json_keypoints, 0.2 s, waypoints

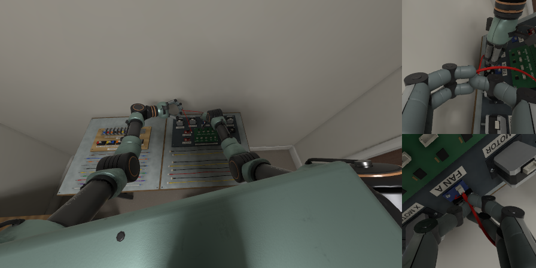R 661 -168 61, 55 6 -83, 53 75 40, 0, tips 0 -5 146, 12 7 147, -12 3 147. L 657 -22 217, 24 -91 -34, -80 2 -60, 0, tips 0 9 129, 12 0 131, -12 0 131. Base. Camera 120 -15 812, 50 -11 -86, -22 -98 0
{"right": {"points": [594.8, -175.6, 160.3, 655.8, -175.9, 56.5, 666.3, -161.0, 64.6], "thumb": [0.0, -5.3, 145.9], "index": [11.5, 6.7, 147.3], "middle": [-11.5, 2.6, 146.6]}, "left": {"points": [627.8, 86.4, 258.3, 648.9, -22.3, 211.0, 664.9, -22.6, 223.0], "thumb": [0.0, 8.7, 129.3], "index": [11.5, -0.1, 130.8], "middle": [-11.5, -0.2, 131.0]}, "base": [0.0, 0.0, 0.000]}

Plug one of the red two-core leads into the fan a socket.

{"right": {"points": [595.1, -176.4, 158.3, 655.7, -176.8, 54.3, 666.3, -161.8, 62.3], "thumb": [0.0, 1.3, 143.0], "index": [11.5, -0.1, 144.6], "middle": [-11.5, -0.8, 145.5]}, "left": {"points": [628.5, 86.5, 258.1, 649.6, -22.2, 210.8, 665.5, -22.5, 222.8], "thumb": [0.0, -5.8, 118.8], "index": [11.5, 12.5, 121.3], "middle": [-11.5, 12.6, 121.8]}, "base": [-0.1, 0.0, 0.000]}
